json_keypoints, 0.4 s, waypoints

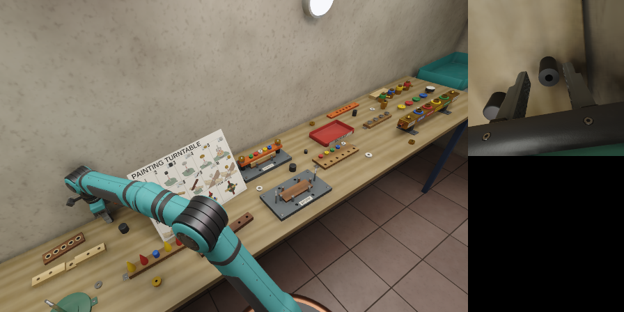R 167 841 37, 0 0 -100, 62 78 0, 42. Base. Camera -207 26 840, 70 34 -64, 35 -93 -11
{"arm": {"points": [167.0, 841.0, 156.5, 148.0, 817.0, 36.4, 186.6, 865.6, 36.6]}, "base": [0.0, 0.0, 0.000]}

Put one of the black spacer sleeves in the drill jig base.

{"arm": {"points": [165.8, 840.6, 141.6, 147.0, 816.2, 21.5, 185.6, 864.8, 21.7]}, "base": [-0.4, 0.3, 0.000]}
